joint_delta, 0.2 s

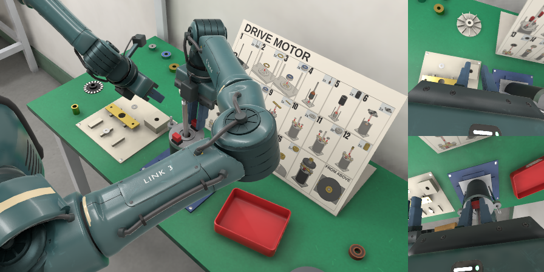R joints 102 21 -101 82 -71 90 -122, 477 -72 955, -15 0 -99, 2 -100 -1, 17. L joints 112 29 -123 117 -121 62 100, 494 101 916, 58 -1 -82, 0 -100 2, 26. Torso joints 349. Base. Camera 39 -546 1587, 48 49 -73, 72 -70 0

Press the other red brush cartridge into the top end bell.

R484497491495488485496484 L499499500494504497495500 T499 B500500500
